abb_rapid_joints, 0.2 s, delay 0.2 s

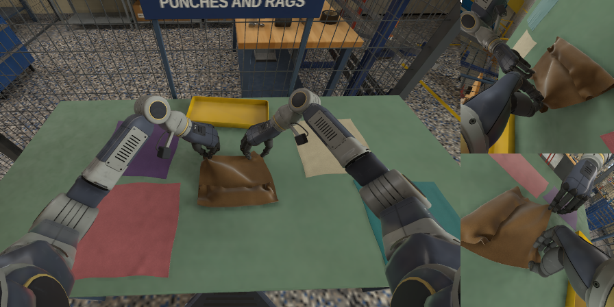R joints 27 59 -63 60 86 -82 -72, 542 -90 887, 0 2 -100, -8 100 2, 32, tips 15 23 124, 21 70 125, 4 70 125, -12 70 121, -27 73 109. L joints 33 51 -60 83 72 -80 -56, 516 71 923, 14 -1 -99, -5 100 -2, 0, tips 13 -38 124, 21 -50 126, 6 -50 126, -13 -47 122, -28 -49 109. Torso joints 599. Base. Head 0 52. Camera 109 0 1453, 61 0 -79, 0 -100 0
T_ROB_R: MoveAbsJ [27.1,59.0,-63.3,60.2,86.2,-81.8,-71.9], vmax, fine, tool0;
T_ROB_R: g_MoveTo 32.2;
T_ROB_R: Set_thumb [14.7,22.9,124.2];
T_ROB_R: Set_index [21.0,70.0,125.3];
T_ROB_R: Set_middle [3.9,70.2,125.4];
T_ROB_R: Set_ring [-12.5,70.0,121.2];
T_ROB_R: Set_little [-27.2,72.8,109.4];
T_ROB_L: MoveAbsJ [32.9,51.0,-60.0,83.2,71.7,-79.6,-56.1], vmax, fine, tool0;
T_ROB_L: g_MoveTo 0.0;
T_ROB_L: Set_thumb [13.5,-38.5,124.2];
T_ROB_L: Set_index [21.5,-50.3,125.7];
T_ROB_L: Set_middle [6.4,-50.1,125.8];
T_ROB_L: Set_ring [-12.6,-47.2,121.9];
T_ROB_L: Set_little [-28.0,-48.8,109.0];
Set_torso [599.1];
Set_base [0.0,0.0,0.0];
Set_head [-0.1,52.1];

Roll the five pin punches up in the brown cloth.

T_ROB_R: MoveAbsJ [27.1,58.4,-63.4,59.8,85.8,-81.3,-72.6], vmax, fine, tool0;
T_ROB_R: Set_thumb [15.0,23.3,124.1];
T_ROB_R: Set_index [21.0,70.1,125.3];
T_ROB_R: Set_middle [4.4,70.3,125.0];
T_ROB_R: Set_ring [-12.6,69.6,121.3];
T_ROB_R: Set_little [-27.6,72.8,109.5];
T_ROB_L: Set_thumb [18.8,-69.7,108.4];
T_ROB_L: Set_index [19.0,-30.9,116.5];
T_ROB_L: Set_middle [5.2,-39.5,120.3];
T_ROB_L: Set_ring [-12.6,-48.0,121.1];
T_ROB_L: Set_little [-27.8,-48.7,109.0];
Set_base [0.2,0.1,0.0];
